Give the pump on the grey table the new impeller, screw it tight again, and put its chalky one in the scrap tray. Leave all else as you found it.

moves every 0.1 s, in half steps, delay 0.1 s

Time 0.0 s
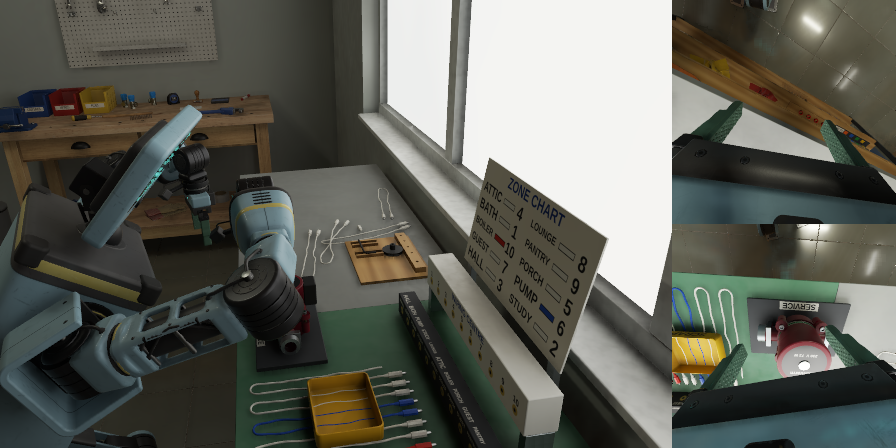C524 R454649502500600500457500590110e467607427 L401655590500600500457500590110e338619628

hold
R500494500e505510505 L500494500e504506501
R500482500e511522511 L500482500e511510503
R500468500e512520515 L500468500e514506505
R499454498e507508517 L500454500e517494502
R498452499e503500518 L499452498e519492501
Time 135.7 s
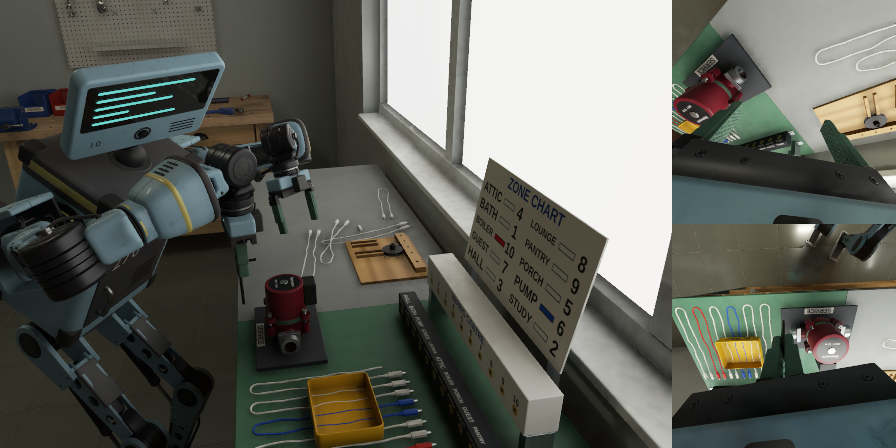C524 R447628480500600500467500594004e390592430 L471639561519596481555506583110e464612643

R448514414501506502500e423522452 L485510396505454519500e521474385
R459512430501506502500e437516465 L487512396507454517500e511462385
R470508448 L487510398507454517500e502470384
R482506472498502501500 L488512400508454514500
R494502491 L488510406507456513500
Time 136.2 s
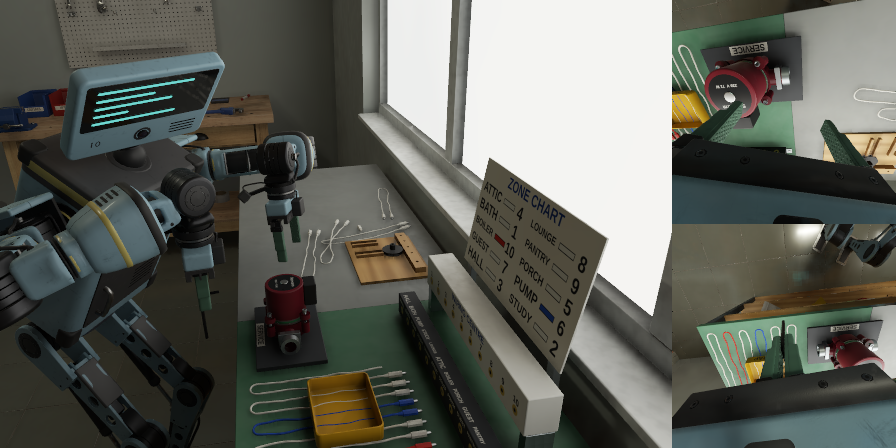C524 R434631459500600501473499596004e371597419 L467642532507599493514506599110e469606610

L490508422507464511500
L493506442504474507500
L496504468503486503500
hold
hold
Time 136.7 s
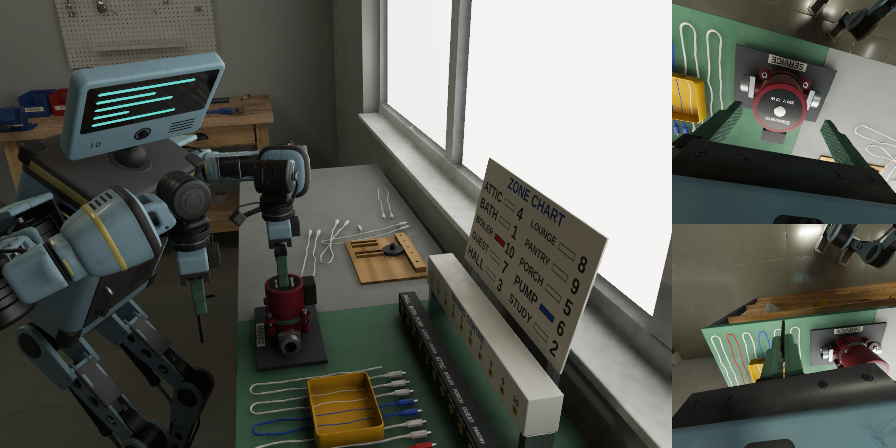C524 R433631458500600500473500596004e370597418 L464644513500600500484500599110e465605588

hold
L505524497498502499500
L507548494
R502500499 L505560497
L503556497
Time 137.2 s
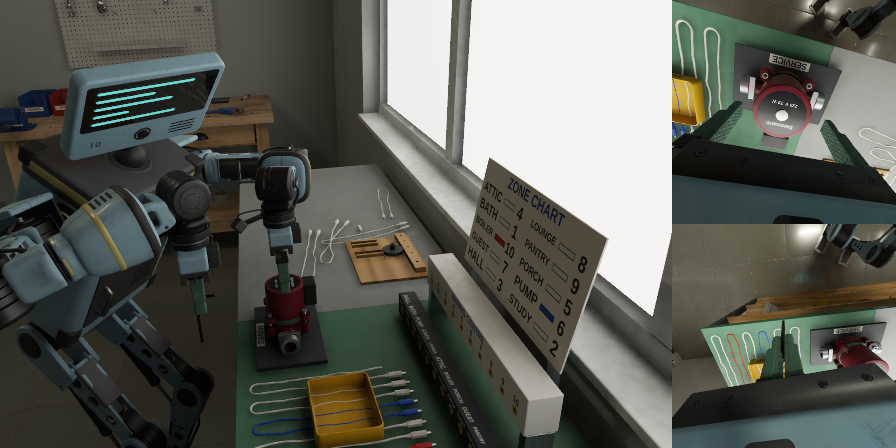C524 R434631458500600500473500596004e370597418 L465649513500600500485500599110e465608589

L501546498
L499534498e501512502
L500518500
hold
hold
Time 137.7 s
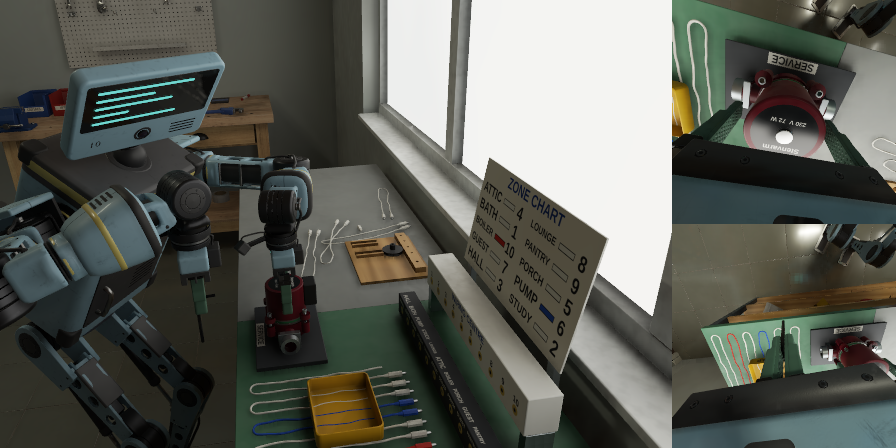C524 R434631458500600500473500596004e371597418 L465660512500600499485501599110e465613589

L500500500
L500500500500500500464
hold
hold
hold
hold
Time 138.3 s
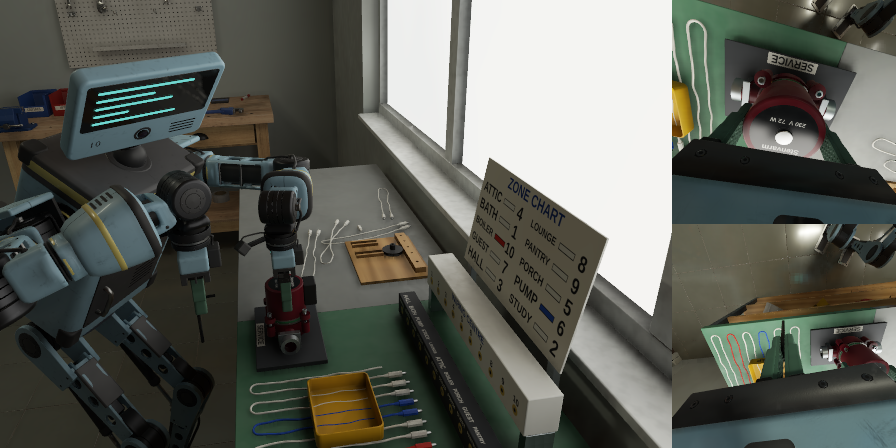C524 R434631458500600500473500596004e371597418 L465660512500600499485501599086e465613589

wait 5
L500496500
L500474500
L500446500
L500414500
L501390502
Re500500500 L512392515e494430508
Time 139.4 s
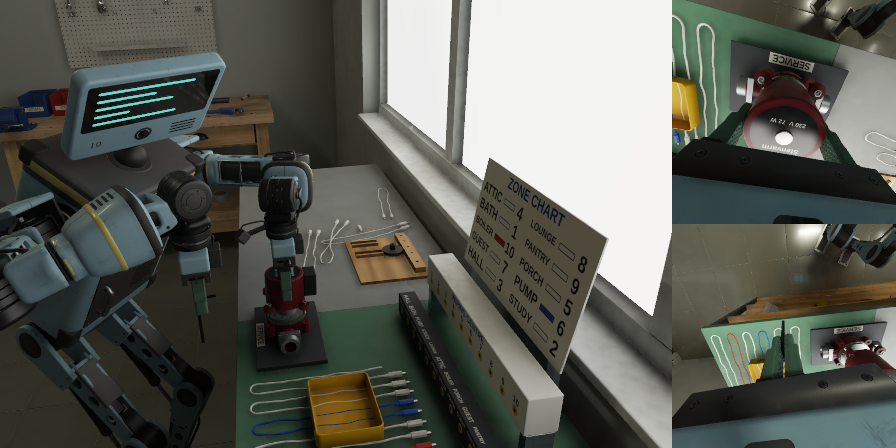C524 R434631458500600500473500596004e371597418 L465651513500600500485500599086e465609588

Re500502500 L527412532e497430528
L547452554e505458548
L560484571e512488561
L568502577e514506567
L566508576e511512565
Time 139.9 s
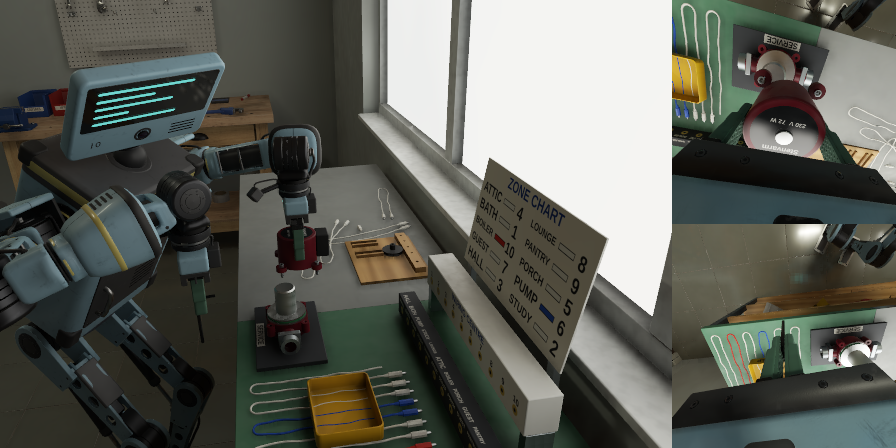C524 R434631458500600500473500596004e371597418 L475634523500600499485501599086e466597598

L560524571e510522560
L554542562e509526556
L542566549e505534544
L531576537e505542534
L525586531e503546528
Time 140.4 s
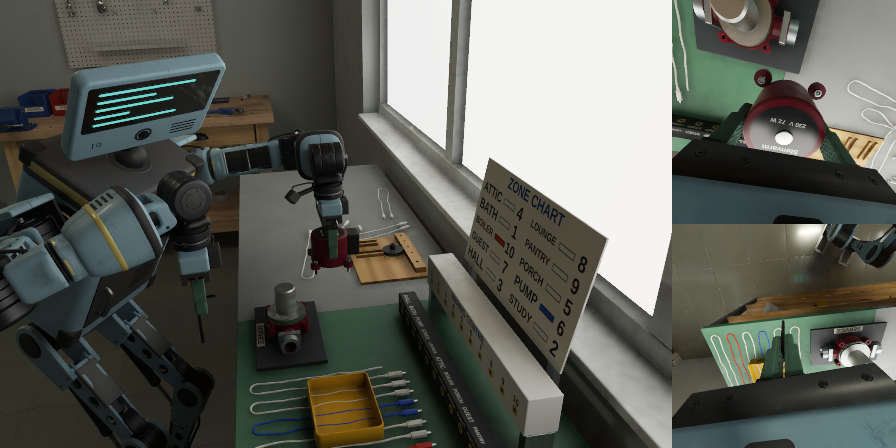C524 R434631458500600500473500596004e371597418 L491646541500600499485501599086e468605613

L524588527e502544522
L518584520500500500500e499542519
L510580514e499546511
L503566505
L500546500
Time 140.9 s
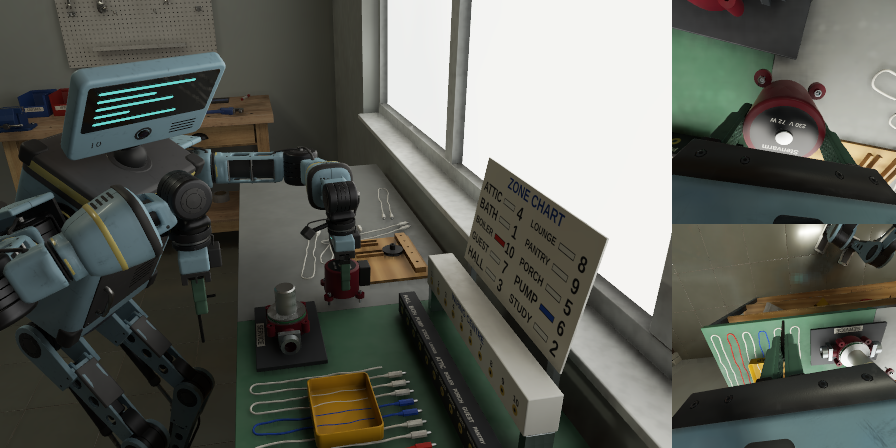C524 R434631458500600500473500596004e371597418 L497671548499600500485500599086e469618619

L499518498
hold
L498498501
hold
L500492500500500500500
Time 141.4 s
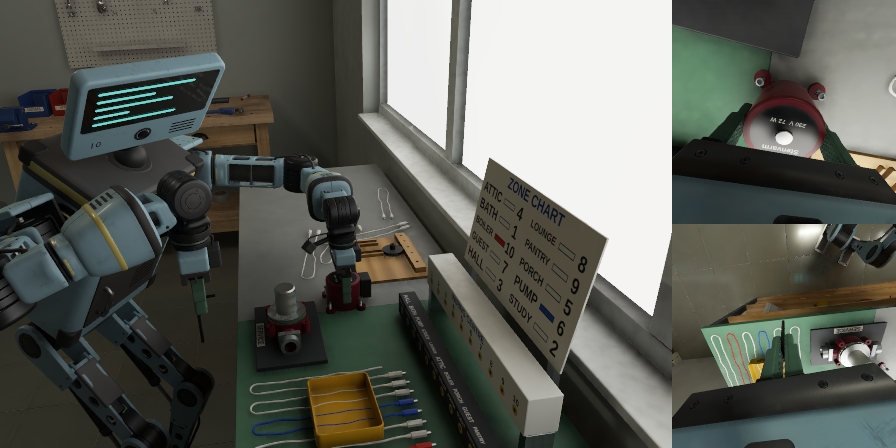C524 R434631458500600500473500596004e371597418 L497678548500600500485500599086e469622619

hold
hold
hold
L500500500500500500524
hold
hold
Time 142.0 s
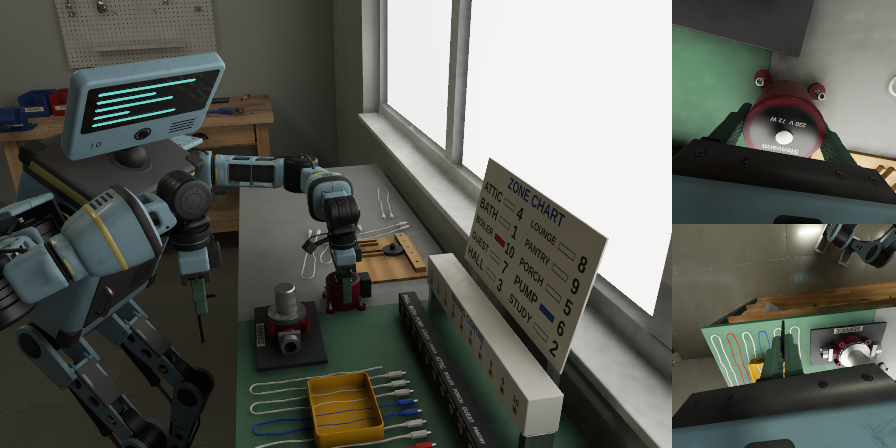C524 R434631458500600500473500596004e371597418 L497678548500600501485499599094e469622619

hold
hold
hold
L498498501
L498474501
L498440501498500501500
